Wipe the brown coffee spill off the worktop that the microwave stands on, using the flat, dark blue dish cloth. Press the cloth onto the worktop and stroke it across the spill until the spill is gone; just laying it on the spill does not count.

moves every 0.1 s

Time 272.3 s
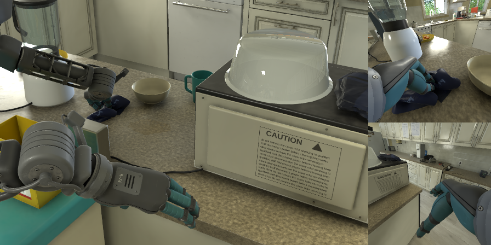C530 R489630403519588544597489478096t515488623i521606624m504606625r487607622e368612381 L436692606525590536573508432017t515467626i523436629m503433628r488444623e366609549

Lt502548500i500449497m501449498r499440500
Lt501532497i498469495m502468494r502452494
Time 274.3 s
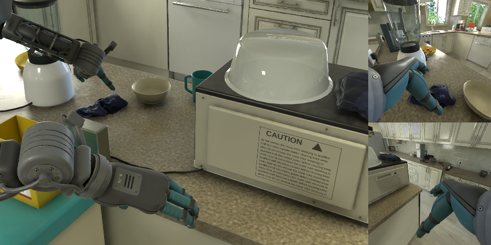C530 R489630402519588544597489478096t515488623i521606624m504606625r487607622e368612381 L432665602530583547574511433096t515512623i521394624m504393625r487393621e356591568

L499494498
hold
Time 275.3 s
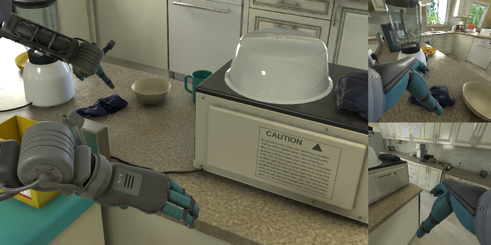C530 R489630403519588544597489478096t515488623i521606624m504606625r487607622e368612381 L432665602531583547574511433096t515512623i521394624m504393625r487393621e356590568

hold
hold
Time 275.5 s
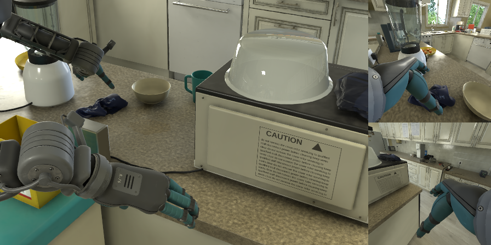C530 R489630403519588544597489478096t515488623i521606624m504606625r487607622e368612381 L432665602531583547574511433096t515512623i521394624m504393625r487393621e356590568

hold
hold
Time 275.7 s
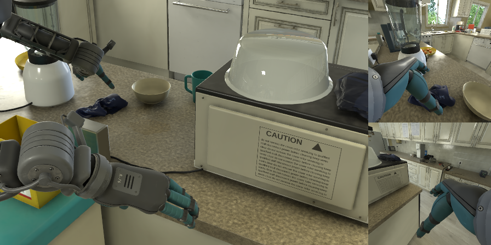C530 R489630403519588544597489478096t515488623i521606624m504606625r487607622e368612381 L432665602531583547574511433096t515512623i521394624m504393625r487393621e356590568

hold
hold
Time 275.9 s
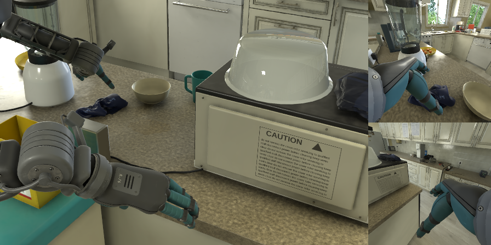C530 R489630403519588544597489478096t515488623i521606624m504606625r487607622e368612381 L432665602531583547574511433096t515512623i521394624m504393625r487393621e356590568

done
